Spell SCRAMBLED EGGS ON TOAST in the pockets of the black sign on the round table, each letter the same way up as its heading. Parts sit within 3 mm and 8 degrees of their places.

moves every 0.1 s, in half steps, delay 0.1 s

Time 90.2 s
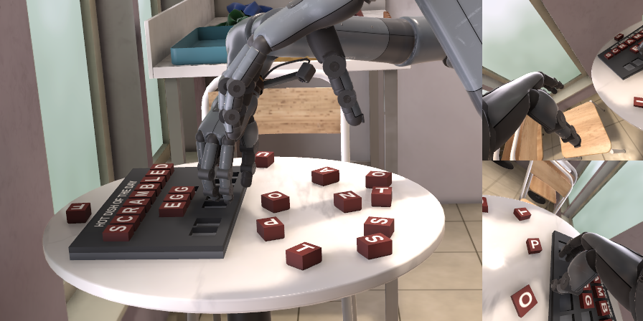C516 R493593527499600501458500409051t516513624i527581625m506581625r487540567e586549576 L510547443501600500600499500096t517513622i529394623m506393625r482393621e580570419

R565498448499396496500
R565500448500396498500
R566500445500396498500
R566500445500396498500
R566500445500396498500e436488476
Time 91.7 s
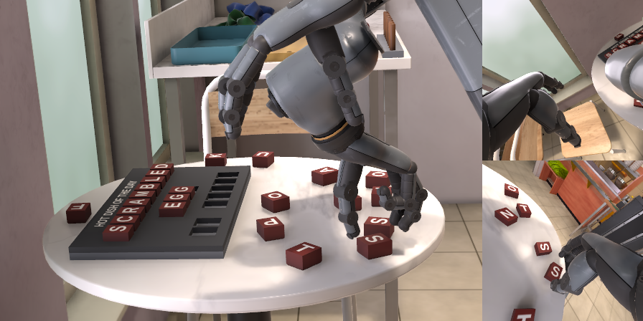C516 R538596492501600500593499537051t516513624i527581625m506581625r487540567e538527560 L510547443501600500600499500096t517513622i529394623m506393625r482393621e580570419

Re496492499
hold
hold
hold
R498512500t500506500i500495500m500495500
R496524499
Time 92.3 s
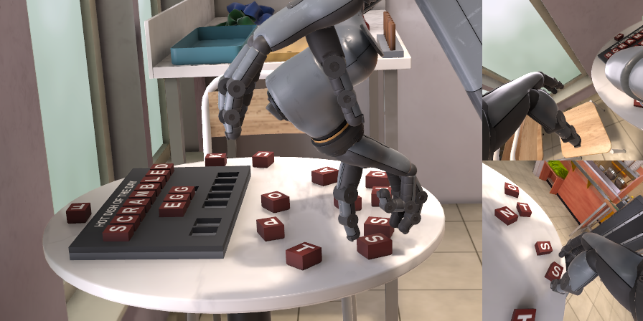C516 R537596492501600500593499536051t516513624i527581625m506581625r487540567e537525560 L510547443501600500600499500096t517513622i529394623m506393625r482393621e580570419

R498522498i500495500m500495500
R498512500t500504500i499494500m500495500
R500506502t500504500m500495500
Ri499494500m500495500
Rt500504500i499494500m500495500
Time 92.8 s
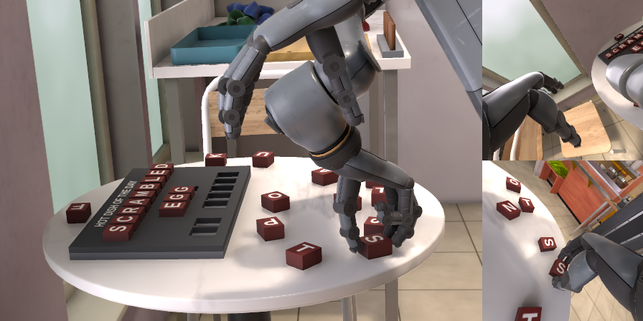C516 R537601492501600500593499536035t516521624i526572625m506572625r487540567e538527559 L510547443501600500600499500096t517513622i529394623m506393625r482393621e580570419

R500498500t500499500i500499500m500495500
R496486503500506498500t501502499i500498499m500499499
R490472510500516498500t501509499i500496499m500498499r500500498
R473458526500540500500t501514497i499494498m500497498r500500497
R459452539500564500500t501514497i499493498m500495498r500500497
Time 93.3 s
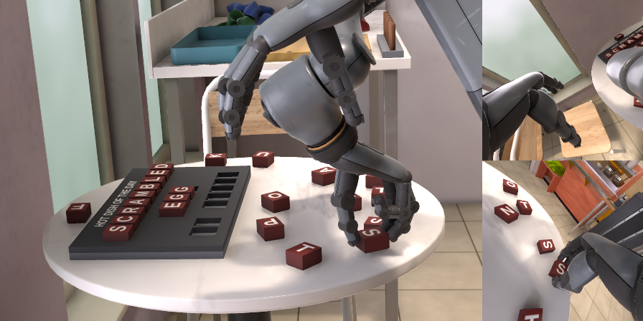C516 R535597493502600500596498527032t517521624i526569625m506570624r487541566e540524564 L510547443501600500600499500096t517513622i529394623m506393625r482393621e580570419

R447464552500584500500t501514497i499492498m500494498r500500497
R439482560502596500500r500500497
R435494562502602500500r500500497e558466564
R435498562500604500500r500500497e559464557
R437500562500602502500e561468551
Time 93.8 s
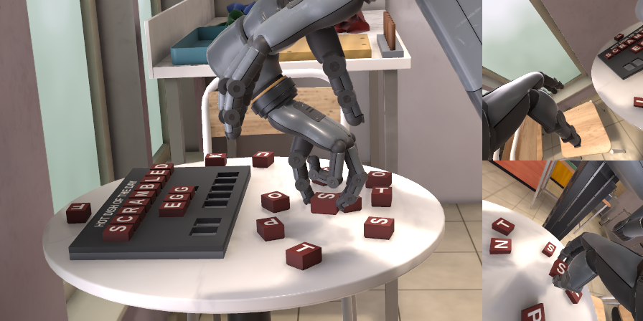C516 R521590507502600500588499453031t516522623i526569624m506570624r487541561e551517578 L510547443501600500600499500096t517513622i529394623m506393625r482393621e580570419

R437500562500602502500r500501497e560468543
R437500562500602502500e557462537
R437502562500602502500
R435502562500602502500r500501499
R437500560500600502500
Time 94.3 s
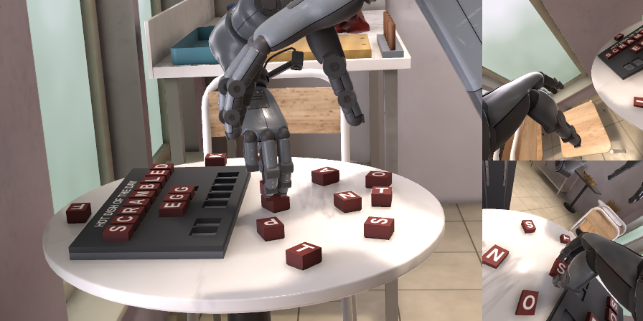C516 R502590526501600501500501400031t516522623i526569624m506570624r487542557e569506591 L510547443501600500600499500096t517513622i529394623m506393625r482393621e580570419

R444500554500592502500
R449502549500584502500
R452502545500578502500
R454502542500576502500e519518504
R453500540501576504500e525550503
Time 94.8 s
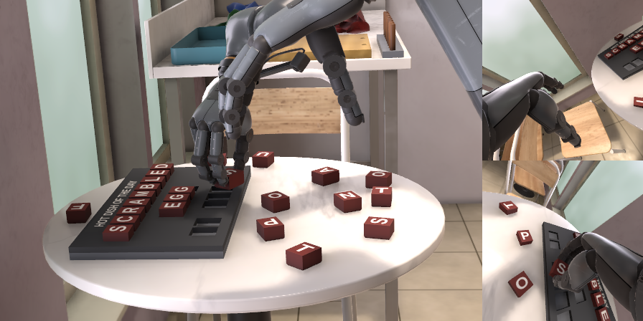C516 R487590541502600500426501432031t516522623i526569624m506570624r486542557e575503593 L510547443501600500600499500096t517513622i529394623m506393625r482393621e581570419

R450500547501582504500e526580497
R445502552500590502500e516588489
R451508549502580502500
R460518535503560504500
R477522517502536502500
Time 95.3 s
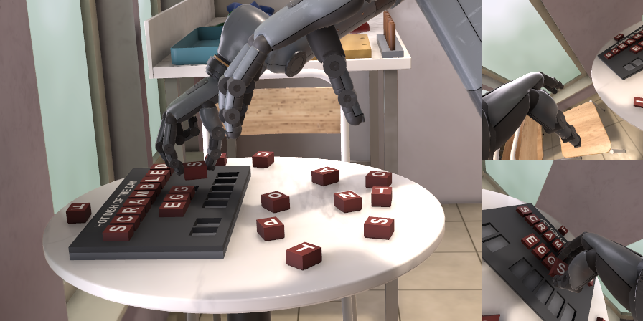C516 R475591553501600500400501495031t516522623i526569624m506570624r486542557e577519591 L510547443501600500600499500096t517513622i529394623m506393625r482393621e581570420

R493520506
R498514500
R502508498500500502500
R501504496
R500502498
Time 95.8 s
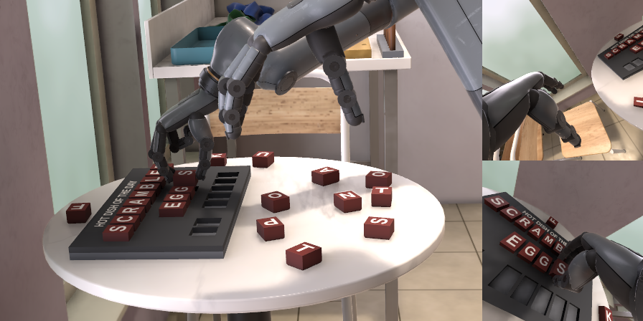C516 R471595555500600500401500511031t516522623i526569624m506570624r486542557e576525589 L510547443501600500600499500096t517513622i529394623m506393625r482393621e581570420

hold
hold
hold
Re507518494
Re515544485
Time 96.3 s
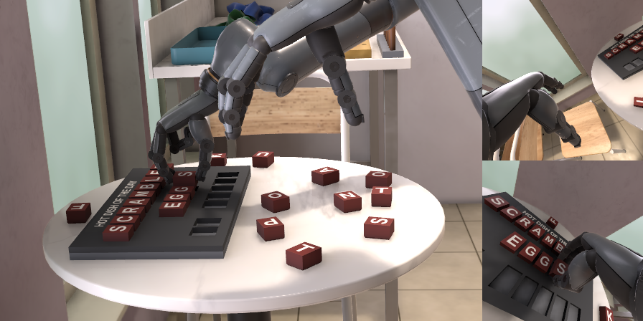C516 R471595555500600500401500511031t516522623i526569624m506570624r486542557e576526588 L510547443501600500600499500096t517513622i529394623m506393625r482393621e581570420

Re519560476
Re520566467
R500500502502500500500e519568461
Re515568456
Re514568448
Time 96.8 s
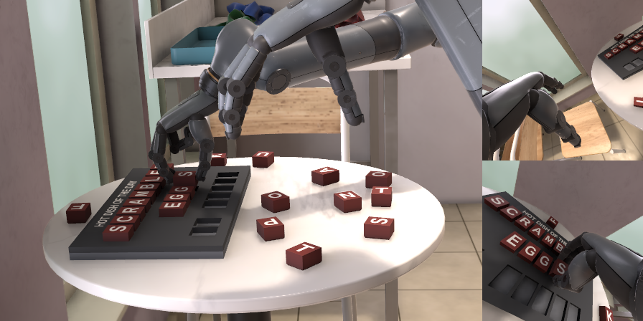C516 R471595555500600501401500511031t516522623i526569624m506570624r486542557e581541581 L510547443501600500600499500096t517513622i529394623m506393625r482393621e581570420

Re511564443
Re507560437
R500500500e504556432
R502500502e500550429
Re499530453
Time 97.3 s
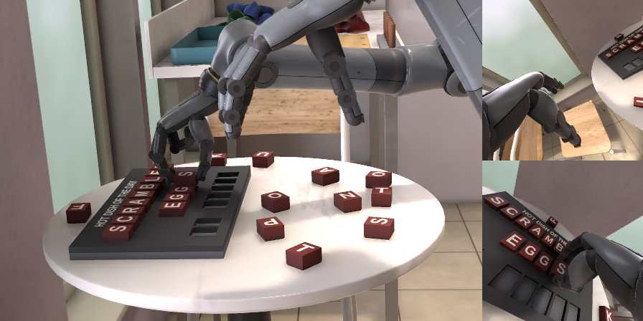C516 R471595555500600501401500510031t516522623i526569624m506570624r486542557e584558565 L510547443501600500600499500096t517513622i529394623m506393625r482393621e580570420

hold
R500500500500502500500
hold
R500500498
Rt502509498i500494499m500496499
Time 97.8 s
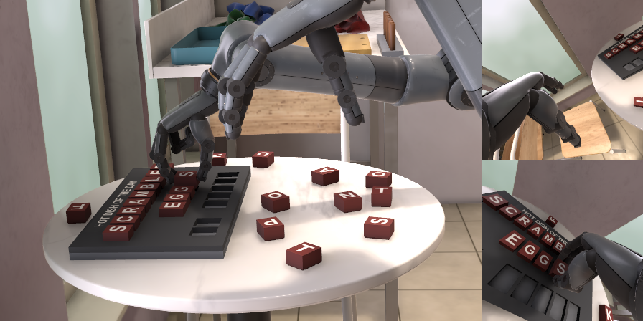C516 R472596555500600501401500511031t516522623i526569624m506570624r486542557e584562559 L510547443501600500600499500096t517513622i529394623m506393625r482393621e580570420

R497504496500502498500t500503500i500498500m500499500
R495508497498504498500t500499500i500501500m500501500
R496514499t500499500i500501500m500501500
R498514500t500499500i500502500m500502500
R500508500t500498500i500503500m500503500
